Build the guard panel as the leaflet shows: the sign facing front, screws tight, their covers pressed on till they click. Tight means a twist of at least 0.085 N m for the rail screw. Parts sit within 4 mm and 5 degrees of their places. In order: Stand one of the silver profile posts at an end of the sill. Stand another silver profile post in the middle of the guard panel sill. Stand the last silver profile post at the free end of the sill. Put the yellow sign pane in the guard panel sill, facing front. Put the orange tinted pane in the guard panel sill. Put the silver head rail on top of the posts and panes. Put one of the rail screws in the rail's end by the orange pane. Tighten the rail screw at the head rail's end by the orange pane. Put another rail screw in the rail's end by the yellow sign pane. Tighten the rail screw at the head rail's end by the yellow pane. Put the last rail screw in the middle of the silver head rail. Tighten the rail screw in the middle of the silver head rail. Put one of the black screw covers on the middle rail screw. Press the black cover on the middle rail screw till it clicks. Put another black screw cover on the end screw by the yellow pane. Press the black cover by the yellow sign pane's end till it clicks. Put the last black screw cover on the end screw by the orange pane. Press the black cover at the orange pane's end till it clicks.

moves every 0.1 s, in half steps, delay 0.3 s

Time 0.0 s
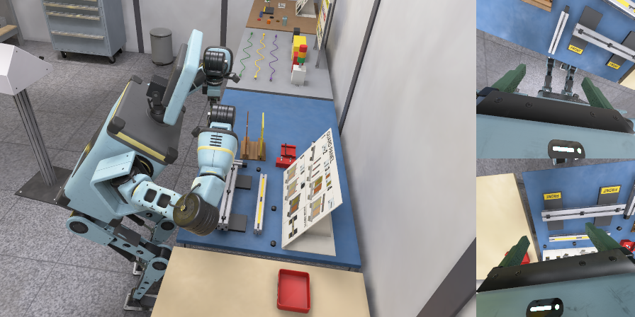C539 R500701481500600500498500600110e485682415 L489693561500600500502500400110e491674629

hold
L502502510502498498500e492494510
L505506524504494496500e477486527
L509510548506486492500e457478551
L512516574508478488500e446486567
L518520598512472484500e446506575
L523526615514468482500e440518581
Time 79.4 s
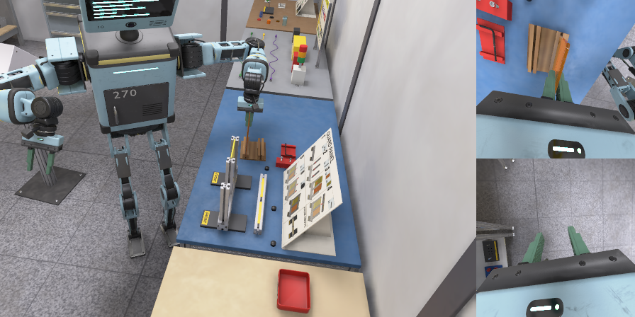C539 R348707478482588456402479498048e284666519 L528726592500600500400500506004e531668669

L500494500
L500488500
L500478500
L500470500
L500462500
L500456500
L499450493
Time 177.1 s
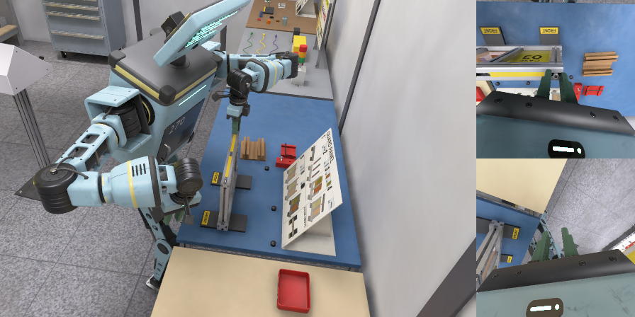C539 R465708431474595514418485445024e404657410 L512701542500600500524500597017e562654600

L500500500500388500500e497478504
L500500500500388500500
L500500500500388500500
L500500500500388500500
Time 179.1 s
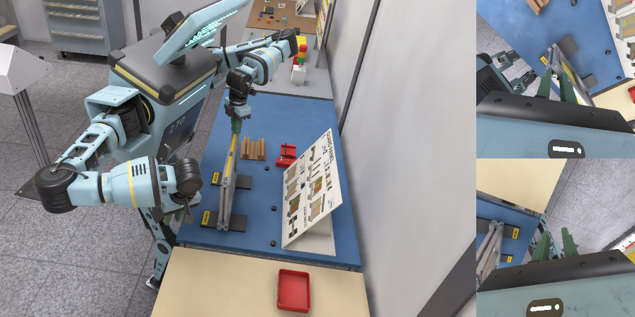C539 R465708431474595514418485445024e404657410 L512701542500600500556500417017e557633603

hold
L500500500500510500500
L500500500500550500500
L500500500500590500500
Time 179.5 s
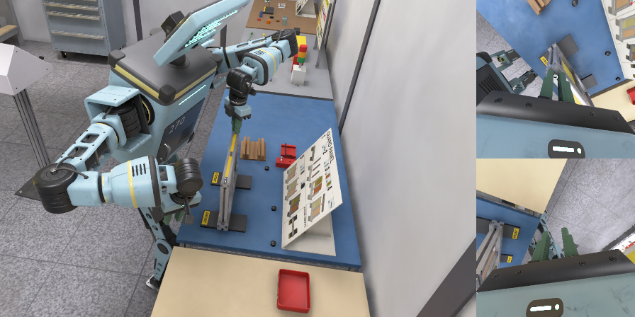C539 R465708431474595514418485445024e404657410 L512701542500600500556500417009e557633603

L500500500500608500500
L500500500500612500500e506520499
L500500500500612500500
L500500500500612500500
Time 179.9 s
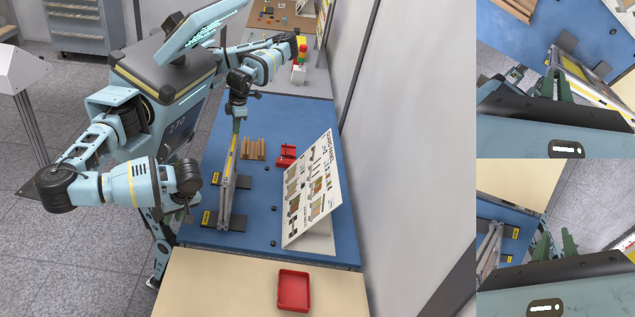C539 R465708431474595514418485445024e404657410 L512701542500600500514500401009e558636603

L500500500500612500500e504516498
L500500500500612500500
L500500500502612499500
L503500501502612499500
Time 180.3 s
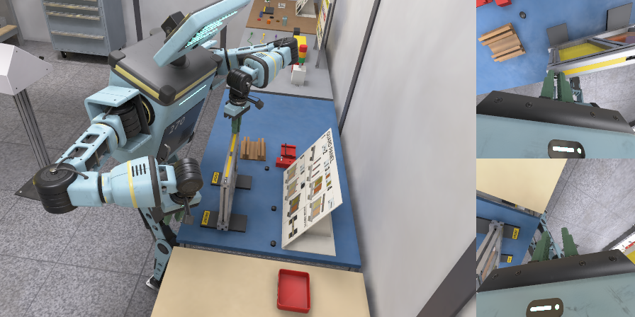C539 R465708431474595514418486445024e404657410 L512701542499600500435499424009e560641603

L502500499500612500500e503516496
L500500500500612500500
L500500500500612500500
L500500500500608500500
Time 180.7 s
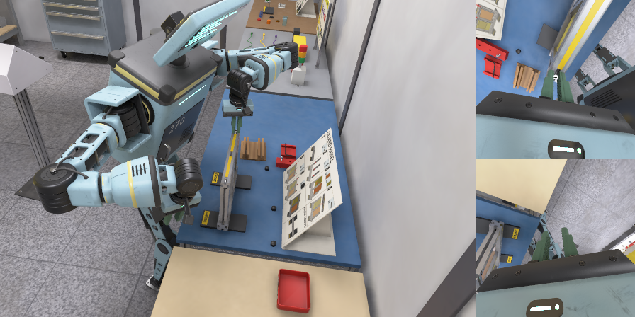C539 R465708431474595514418485445024e404657410 L512701542499600501400499497009e561645602

L500500500500582500500e501508497
L500500500500552500500
L500500500500540500500
L500500500500538500500
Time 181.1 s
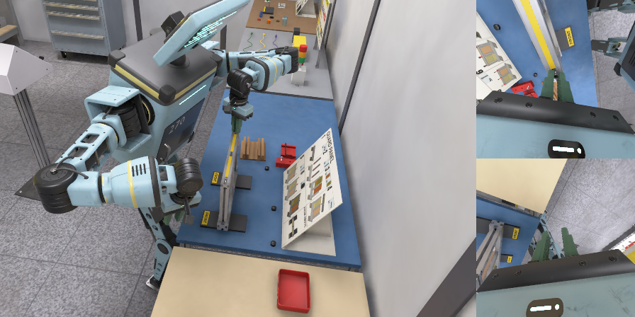C539 R465708431474595514418485445024e404657410 L512701542499600501428499570009e561649601

L500500500500538500500
L500500500500536500500
L500500500500536500500
L500500500499536498500
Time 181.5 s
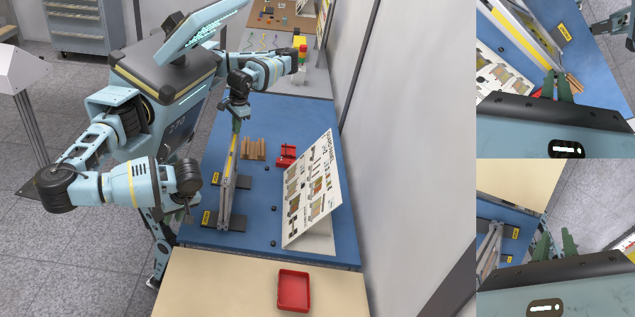C539 R465708431474595514418485445024e404657410 L512701542499600501454499589009e561650601

L500500500499536498500
L500500500500538500500
L500500500500538500500
L500500500500542500500e499500498
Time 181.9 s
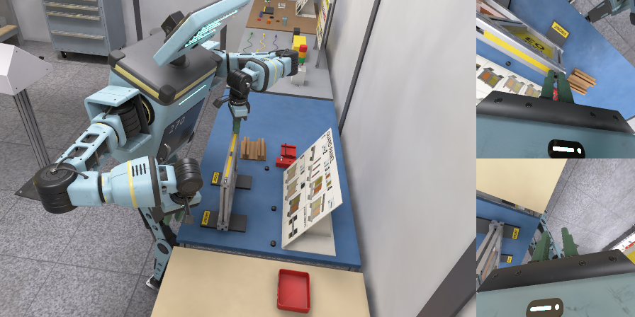C539 R465708431474595514418485445024e404657410 L512701542500600500479500598009e562652601

L500502500502568499500
L500502500502594499500
L500502500500608500500
L503502501500612500500e500512500
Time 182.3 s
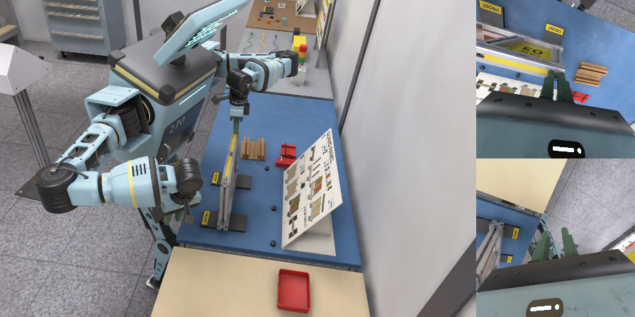C539 R465708431474595514418485445024e404657410 L512701542500600500512500599009e562653601

L503502501500614500500
L500502500500606500500
L500502500500580500500
L500502500502554499500
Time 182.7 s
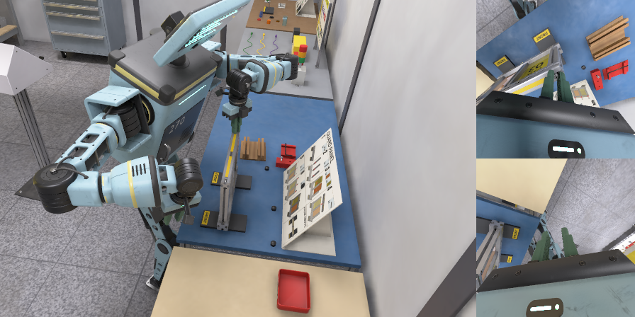C539 R465708431474595514418486445024e404657410 L512701542501600500580499560009e562656600

L502502499502540499500
L502502499500536500500
L500502500500536500500
L500502500500542500500
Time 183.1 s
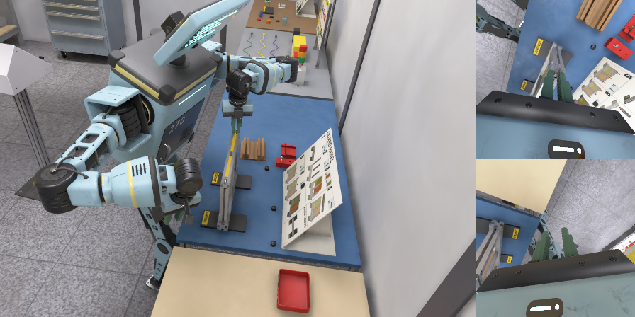C539 R465708431474595514418485445024e404657410 L512701542501600500600499509009e562659599

L500502500500568500500
L502502499500588500500e500508500
L500502500500564500500
hold
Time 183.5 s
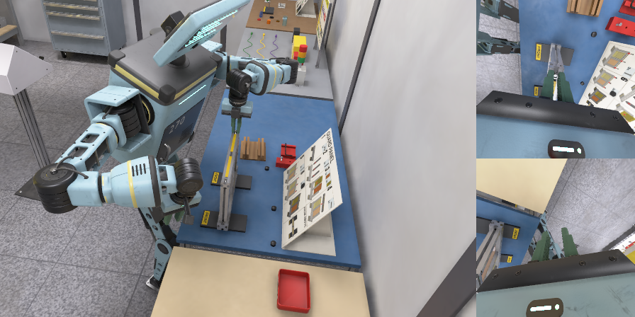C539 R465708431474595514418485445024e404657410 L512701542500600500597500477009e562660599

hold
hold
L500502500500498500514
L502502499500490500509
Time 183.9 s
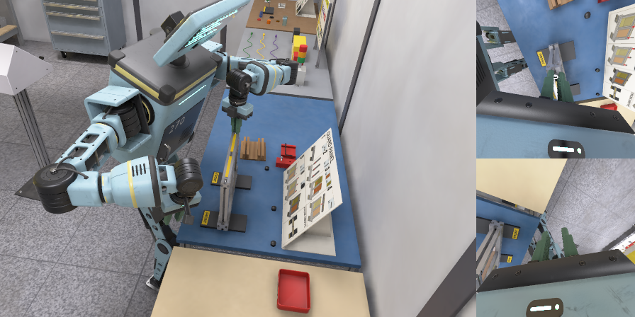C539 R465708431474595514418485445024e404657410 L512701542500600500582499443009e562661599

L500500500501450502500
L500498500501410502500
L500498500500390500500
L500498500500388500500e501478506
L500498500500388500500
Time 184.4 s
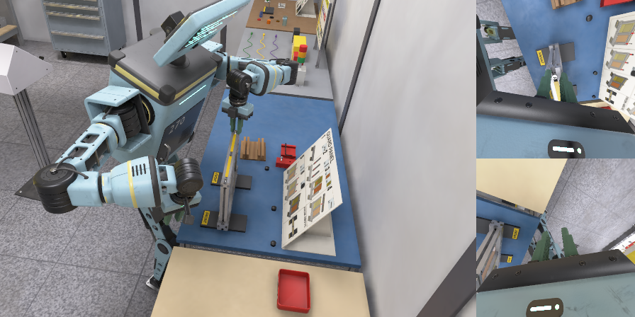C539 R465708431474595514418485445024e404657410 L512701542500600500590500457018e562661599

L500498500500388500500
L500500500500388500500
L500500500500388500500
L500500500500388500500e498480505
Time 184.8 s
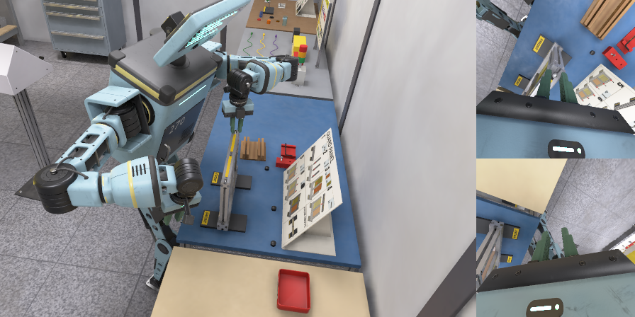C539 R465708431474595514418485445024e404657410 L512701542500600500593500537018e562657600

L500500500500388500500
L500500500500386500500
L500502500500386500500
L500500500500388500500e497478504
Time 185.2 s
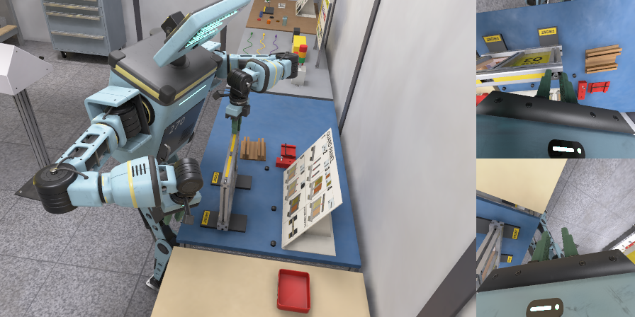C539 R465708431474595514418485445024e404657410 L512701542500600500534500594018e562654601

L500498500500388500500
L500500500500388500500
L500500500500388500500
L500500500500388500500
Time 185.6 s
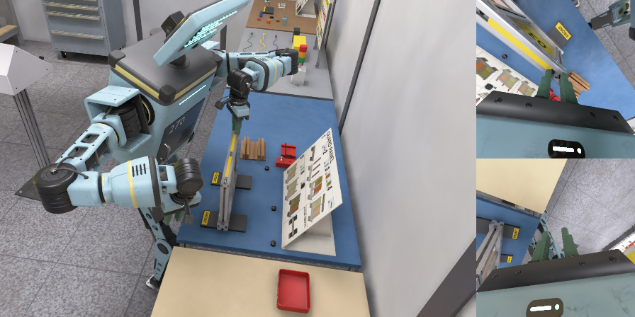C539 R465708431474595514418485445024e404657410 L512701542500600500452500588018e561650601

L500500500500388500500e496478502
L500500500500388500500
L500500500500388500500
L500498500500388500500
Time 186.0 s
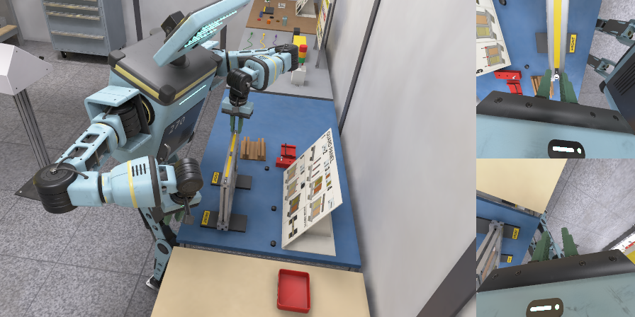C539 R465708431474595514418485445024e404657410 L512701542500600500403500523018e561647602

L500500500500388500500e495476503
L500500500498388501500
L500500500500388500500
L500500500500388500500
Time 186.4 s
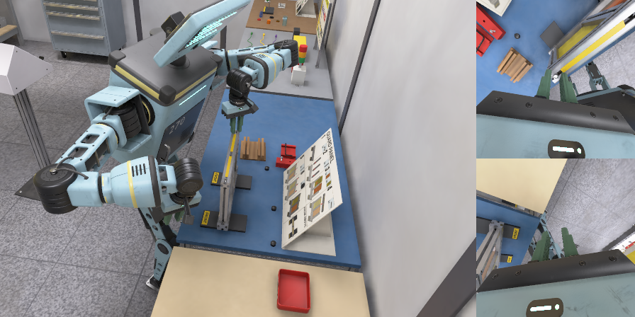C539 R465708431474595514418485445024e404658410 L512701542500600500418500443018e560642602

L500500500500388500500e492474502
L498500501500386500500
L500500500500396500500
L500500500500436500500
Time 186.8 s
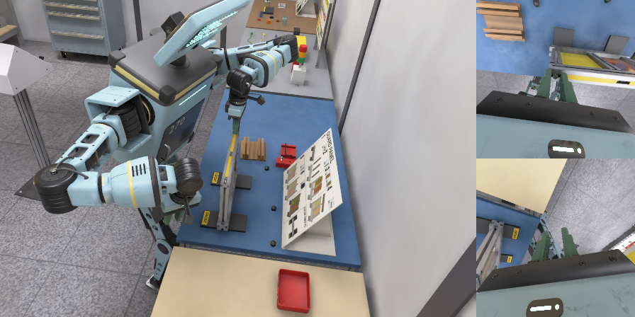C539 R465708431474595514418485445024e404658410 L512701542500600501488501401018e559638603

L500500500500476500500
hold
hold
L500500500500502500482
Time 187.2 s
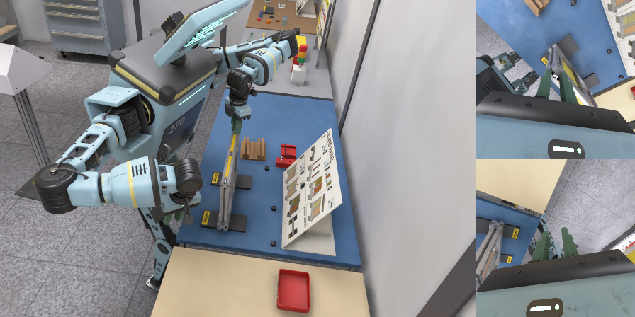C539 R465708431474595514418485445024e404657410 L512701542500600501555501416018e558634603

L500500500500512500500
L500500500500550500500
L500500500498590501500e503512501
L500498500498608501500
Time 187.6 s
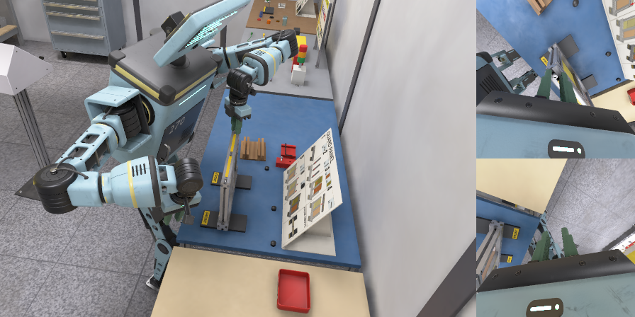C539 R465708431474595514418485445024e404657410 L512701542500600501556501417011e558634603

L500498500500612500500
L500498500500612500500
L500500500500612500500
L500500500500612500500e504516498
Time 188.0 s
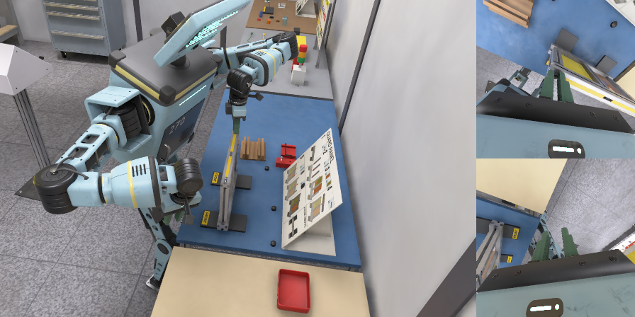C539 R465708431474595514418485445024e404658410 L512701542500600500503500400009e558636603

L500498500500614500500
L500498500501612502500
L500500500501612502500
L500498500500612500500
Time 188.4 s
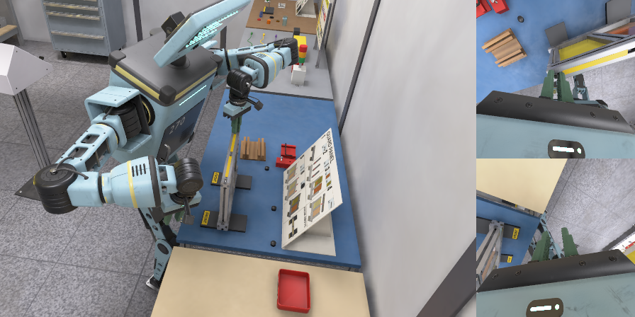C539 R465708431474595514418485445024e404657410 L512701542500600500428500431009e560641603

L500498500500612500500e503514496
L500500500500612500500
L500498500500608500500
L500498500500582500500
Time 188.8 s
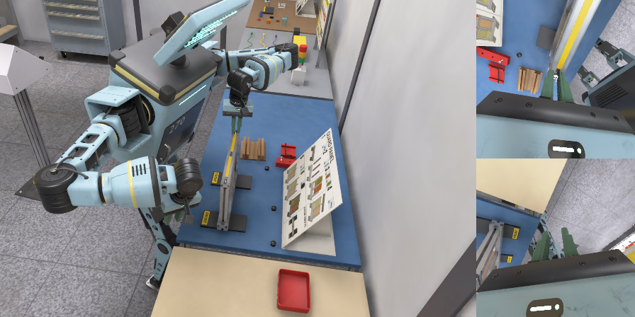C539 R465708431474595514418485445024e404657410 L512701542499600501400499508009e561647602

L500498500500554500500
L500498500500540500500
L500498500500536500500e500498500
L500500500500536500500
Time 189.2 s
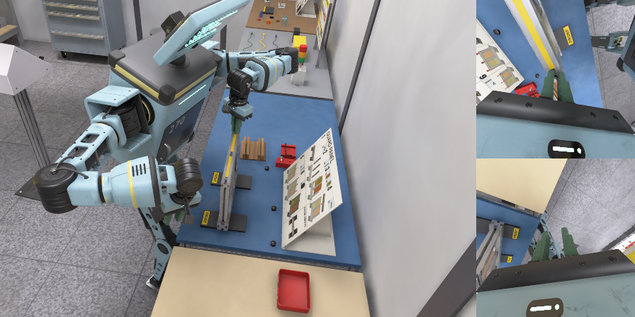C539 R465708431474595514418485445024e404657410 L512701542499600501432499573009e561650601

L500500500500538500500
L500498500500538500500
L500498500500536500500
L500498500500536500500
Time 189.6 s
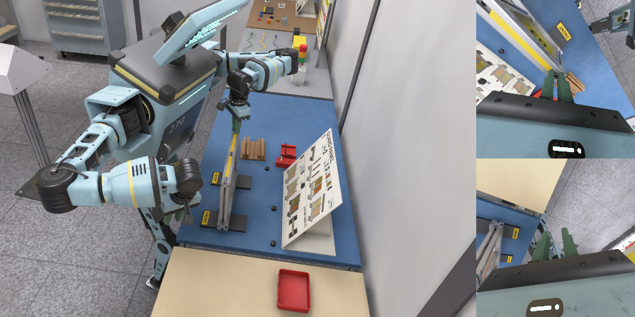C539 R465708431474595514418485445024e404657410 L512701542500600501456499590009e561651601

L500498500500538500500
L500498500500538500500
L500498500500542500500
L500498500500568500500
